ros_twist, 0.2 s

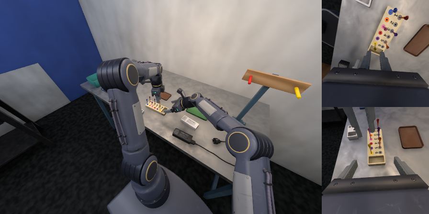R 450 381 951, -16 75 -65, 98 21 0, 100. L 416 453 993, 4 -7 -100, 85 53 0, 24. Camera 30 58 1502, 49 48 -73, 70 -72 0

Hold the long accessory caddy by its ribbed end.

right_twist: {linear: {x: -0.006, y: 0.015, z: -0.029}, angular: {x: 0.03, y: -0.03, z: 0.00}}
right_gripper: {position: 0.097}
left_twist: {linear: {x: 0.001, y: -0.006, z: -0.010}, angular: {x: 0.00, y: 0.00, z: 0.00}}
left_gripper: {position: 0.024}
